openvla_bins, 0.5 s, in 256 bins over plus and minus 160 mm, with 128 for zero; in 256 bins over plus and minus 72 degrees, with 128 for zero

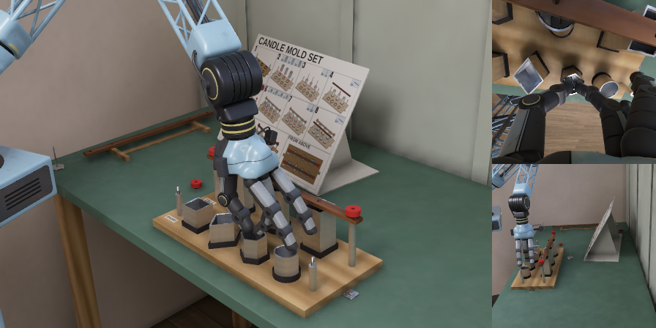R 13 110 1238, 14 92 37, 78 13 -62, 2, tips 0 -15 176, 30 106 171, 0 11 178, -30 105 171. Base. Camera 719, -5 -90 -43

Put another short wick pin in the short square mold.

128 119 125 128 128 128 19 128 123 128 128 134 123 128 133 128 128 135 123 128 128 128
